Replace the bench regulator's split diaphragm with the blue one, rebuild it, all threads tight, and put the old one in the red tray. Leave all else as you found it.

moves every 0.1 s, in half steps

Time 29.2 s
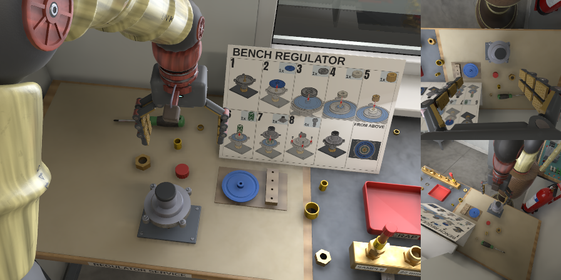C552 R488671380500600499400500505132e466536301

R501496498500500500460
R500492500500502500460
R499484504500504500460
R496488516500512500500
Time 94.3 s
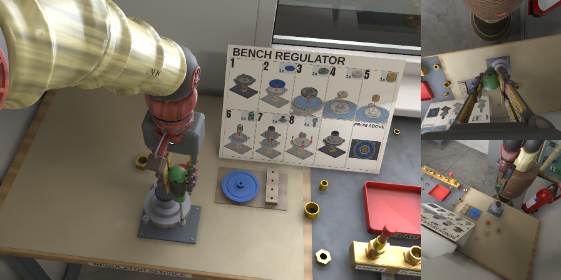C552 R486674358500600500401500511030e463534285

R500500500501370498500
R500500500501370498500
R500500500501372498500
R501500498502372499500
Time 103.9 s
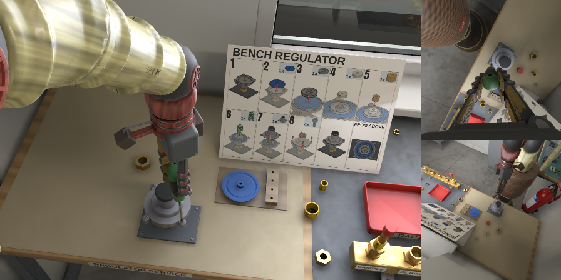C552 R486674358500600500446500584030e463534285

R501500498502372499500
R501500498501372498500
R500500500501372498500
R500500500501370498500
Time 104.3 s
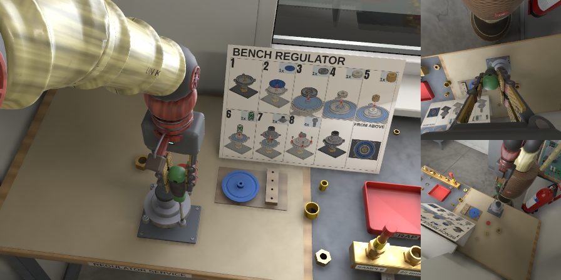C552 R486674358500600500401500511030e463534285

R502500499501370498500
R501500498502372499500
R501500498502372499500
R499500498501372498500
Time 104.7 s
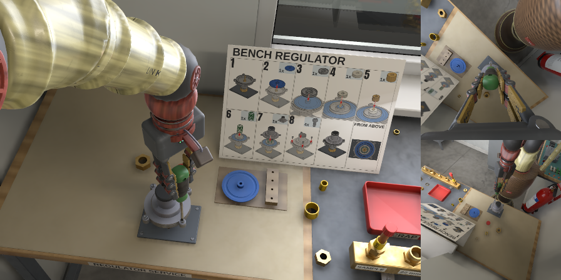C552 R486674358500600500429500429030e463534285

R499500498501372498500
R499500498501372498500
R501500498500370500500
R501500498500370500500
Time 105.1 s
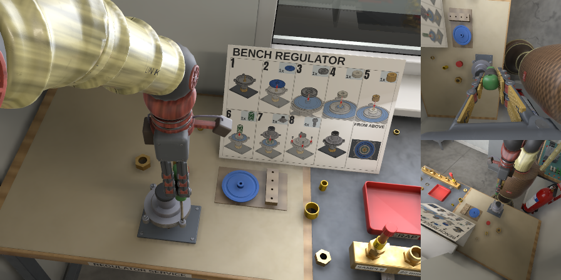C552 R486674358500600500511500401030e463534285

R501500498502380499500
R499500496502422499500
R499500496502466499500
hold
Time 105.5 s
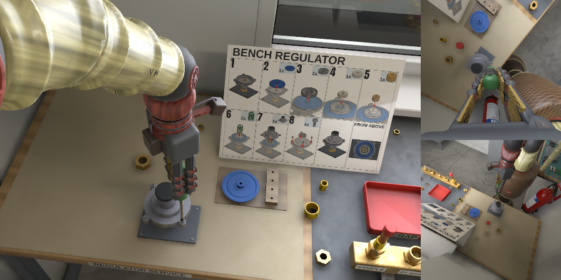C552 R486674358500600500553500415030e463534284

hold
R502490499
R501480498
R501478498
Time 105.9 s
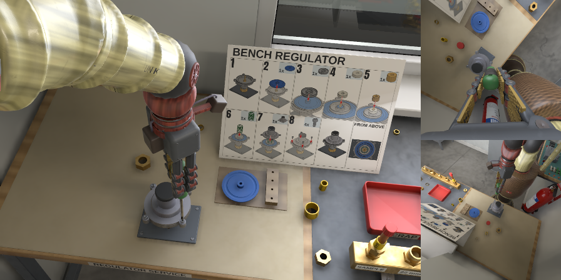C552 R486672358500600500554500416030e462533283

R499486496500508500500
R499494496500548500500
R499496496500590500500
R496498493501614502500
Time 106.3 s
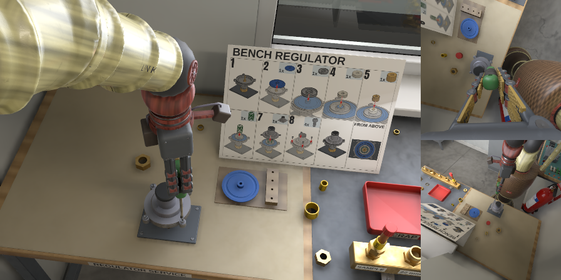C552 R486671357501600500515500401030e462533282

R493496490501620502500
R488496489501620502500
R486496488498620501500
R482498489499620502500
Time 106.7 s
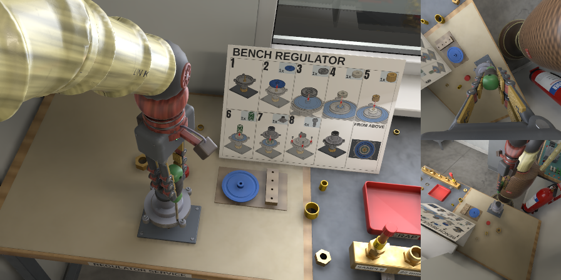C552 R483671355501600500435500424030e461533280

R480498489501620502500
R477498492501620502500
R475496493501620502500
R474498495501620502500
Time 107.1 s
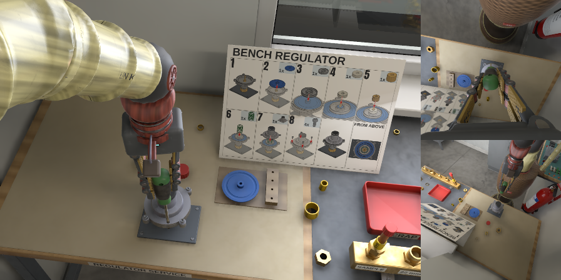C552 R478671354501600500400501498030e460532278

R474498497501620502500
R473498502499620502500
R474496504499622502500
R477498507501622502500
